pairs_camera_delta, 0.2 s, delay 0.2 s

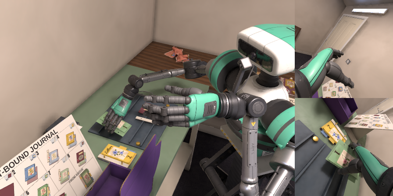R -141 118 1416, -29 67 69, -40 57 -72, 96, tips 15 21 127, 21 132 105, 5 131 108, -13 131 104, -30 124 84. L 29 -8 676, -90 -20 39, 44 -28 86, 96, tips 15 12 123, 21 -106 124, 4 -106 125, -13 -107 122, -28 -104 102. Base. Camera 979, 6 -83 -56

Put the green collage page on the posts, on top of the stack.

R: position x=-18 y=+57 z=-33 rotation rx=-2.0 ry=+7.5 rz=-12.2 grip=-15 thumb thumb_x=+0 thumb_y=+4 thumb_z=+0 index index_x=+0 index_y=-2 index_z=+2 middle middle_x=+0 middle_y=-1 middle_z=+1 little little_x=+0 little_y=+0 little_z=+1 | L: position x=+0 y=+0 z=+0 rotation rx=+0.0 ry=+0.0 rz=+0.1 | base forward=+0 left=+0 turn_left=+0.0
